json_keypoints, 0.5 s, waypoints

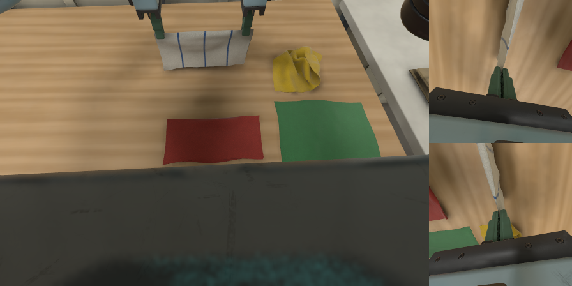R 648 -110 956, 4 -2 -100, 100 1 4, 2. L 647 117 955, 3 0 -100, -100 0 -3, 2. Base. Head -3 66. Camera 168 -3 1302, 41 -2 -91, -5 -100 0
{"right": {"points": [643.3, -107.6, 1075.5, 636.7, -109.8, 955.2, 658.9, -109.7, 956.0]}, "left": {"points": [643.5, 116.1, 1075.4, 635.8, 116.5, 955.1, 658.0, 116.6, 955.7]}, "base": [0.0, 0.0, 0.000], "head": [-0.050, 1.149]}

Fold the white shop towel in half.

{"right": {"points": [586.6, -108.8, 1036.6, 600.2, -110.7, 916.9, 620.5, -110.5, 921.0]}, "left": {"points": [586.7, 116.0, 1038.1, 599.0, 116.2, 918.3, 619.7, 116.3, 922.2]}, "base": [-0.7, -0.1, 0.000]}
